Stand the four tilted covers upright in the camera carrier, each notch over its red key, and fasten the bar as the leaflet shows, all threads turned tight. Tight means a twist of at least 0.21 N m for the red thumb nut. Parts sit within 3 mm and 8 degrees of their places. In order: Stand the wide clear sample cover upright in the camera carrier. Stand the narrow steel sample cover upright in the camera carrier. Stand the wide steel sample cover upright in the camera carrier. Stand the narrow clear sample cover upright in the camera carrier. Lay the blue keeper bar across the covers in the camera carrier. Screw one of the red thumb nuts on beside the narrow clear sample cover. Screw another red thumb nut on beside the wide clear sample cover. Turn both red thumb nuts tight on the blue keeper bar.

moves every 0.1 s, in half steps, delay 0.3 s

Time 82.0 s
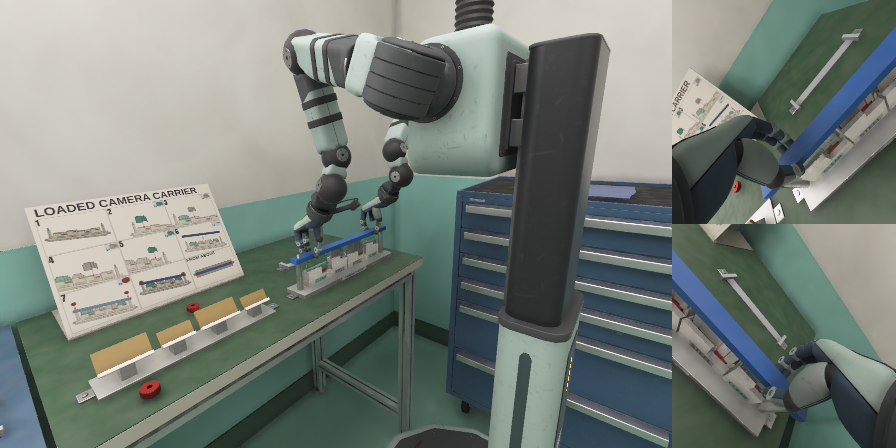C515 R525574506499600500426500567020t514522605i520554605m505554605r492536547e564474529 L479573458500600500574500433020t513479604i521446606m505446605r492464547e485458442

Rt500499500i500501500m500501500 L497500497t500501500i500499500m500499500
hold
Rt499499500i500501500m500501500 Li500499500m500499500
Ri500501500m500501500 Lt500501500i500499500m500499500
Rt500497500i500503500m500503500 Lt500503500i500497500m500497500
Rt500494500i500507500m500507500r500499502 Lt500507500i500492500m500493500r500501502
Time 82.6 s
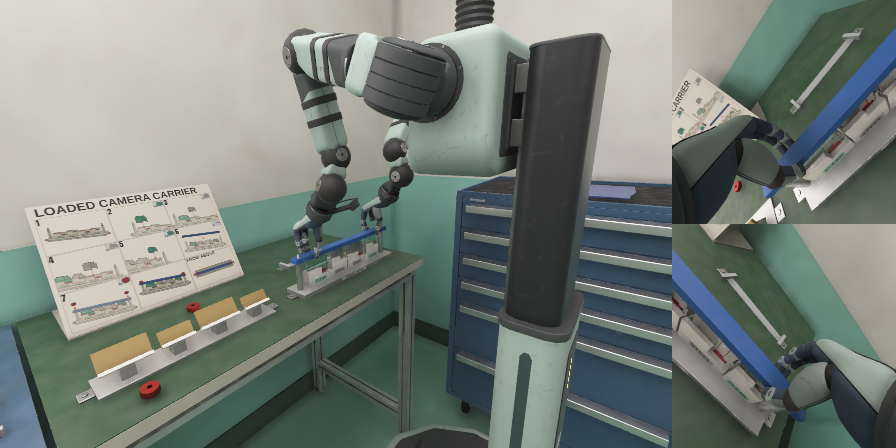C515 R525574506500600500426500567023t514520605i520556606m506555605r492536547e564474529 L479573458500600500574500433023t513480605i521445606m505445605r492464547e485458441

Rt499492500i500510500m500510500r500499504 Lt500509500i500489500m500490500r500502505
Rt499492500i500510500m500510500r500498505 Lt500508500i499490500m500490500r500502505
Rr500499505 Lt500504500r500501505
Rr500499504 Lr500500504
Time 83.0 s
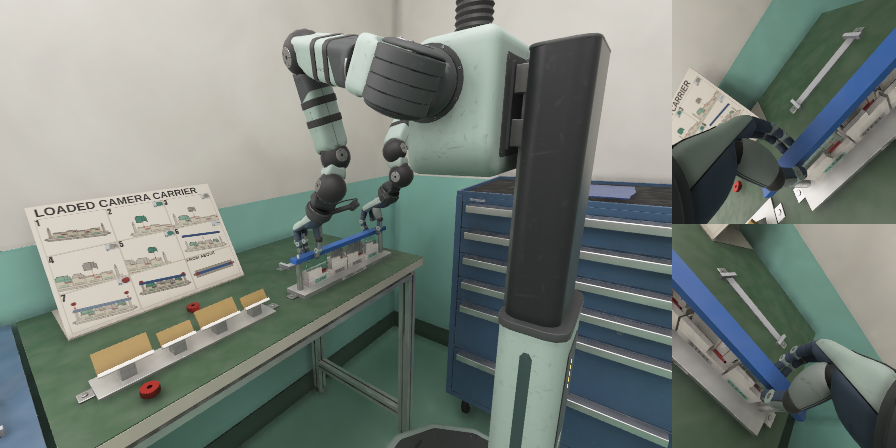C515 R525574507500600500426500567032t514516605i520560606m506560605r492535548e564474529 L479573458500600500574500433032t513485605i521440606m505440605r492465548e485458441

Rr500500503
R501490498 L503492497r500500502
R501476498 L501476496
R503464499500492500500 L499464496500492500500e504470489
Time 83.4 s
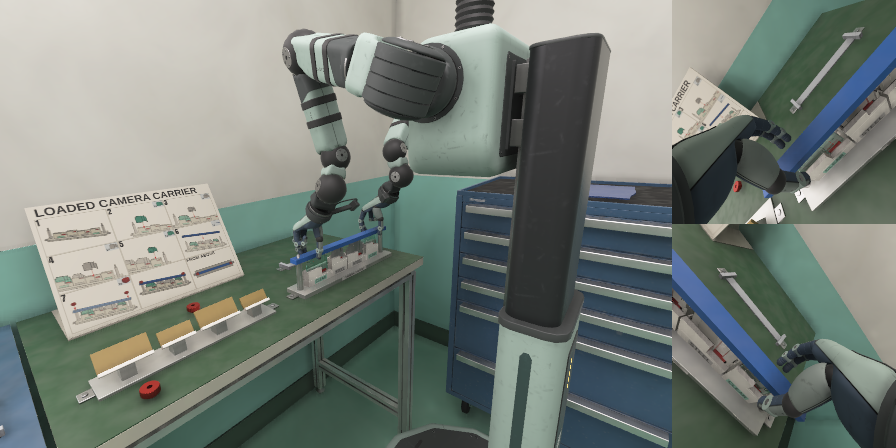C515 R525574507500600500426500567046t513510605i520568606m506568605r492534554e564474529 L479573458500600500574500433046t513490605i520432606m506432605r492466554e485458441

R506458500502478501500 L498460493500478500500e502472488
R511462504500464500500 L497464491499464502500e509482497
R513472506500454500500e602472522 L495472490499454502500e515492505
R512478508500452500500e582470508 L495480490499450502500e504502506
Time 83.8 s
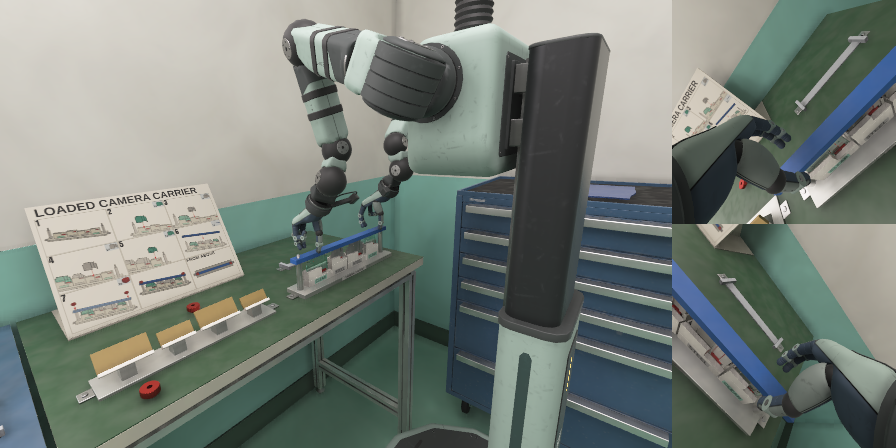C515 R525569507500600500423500563046t513510605i520569606m506569605r492534555e566470530 L479568458500600500577500436046t513490605i520432606m506432605r492466555e485454440

R508482507502454501500e570482505 L493484489499454502500e501504504
R505486504501462503500 L491490489500462500500
R504490501499478502500 L494494492502478501500
R503496499500492500500
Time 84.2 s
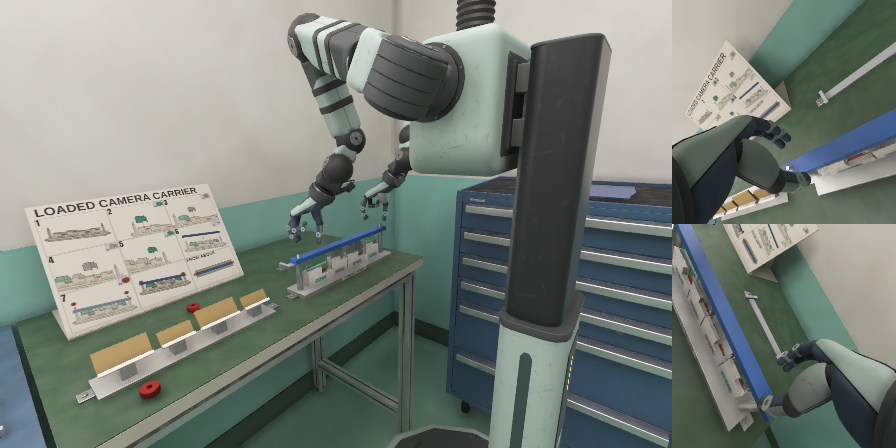C515 R528563509501600500406500535047t513510605i520569606m506569605r492534555e585464534 L478562456500600500594500466046t513490605i520432606m505432605r492466555e487452440

hold
hold
hold
hold
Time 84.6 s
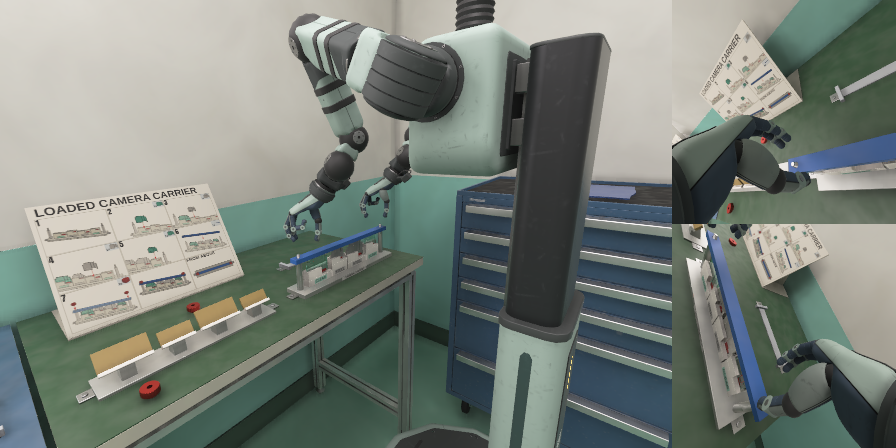C515 R529562509500600500402500522047t513510605i520569606m506569605r492534555e594463534 L477561455500600501598500479046t513490605i520432606m505432605r492466555e488452441

B503503503
B510512513
B520523526
B528533538
B533540544
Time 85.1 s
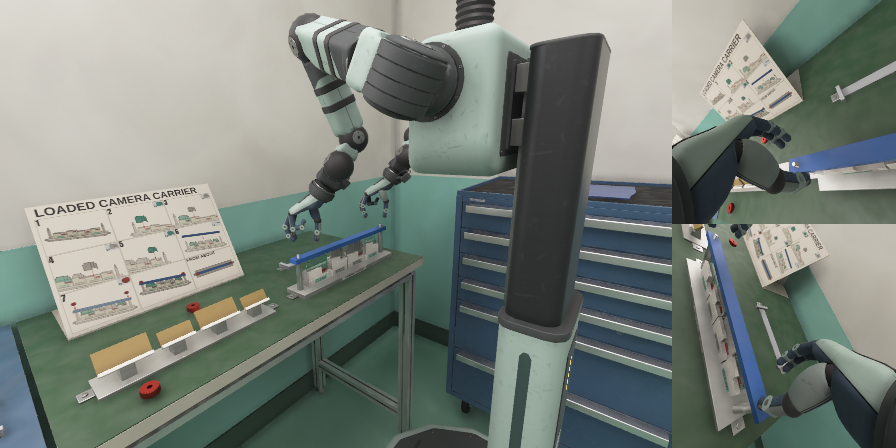C515 R527562509499600500402499521047t513510605i520569606m506569605r492534555e593463535 L476561454499600500598501479046t513490605i520432606m505432605r492466555e487452440

B534542545
B531538541
B525530533
B516518521
